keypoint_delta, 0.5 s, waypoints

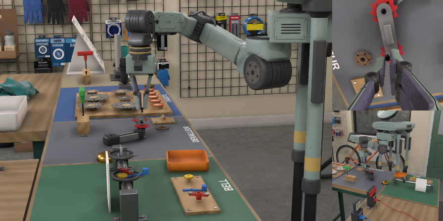R -78 364 1636, 0 100 0, -100 0 7, 7. Base. Camera 452, 0 23 97, 100 1 0

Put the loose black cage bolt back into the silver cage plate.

R493504505492500500505499499 B500500500
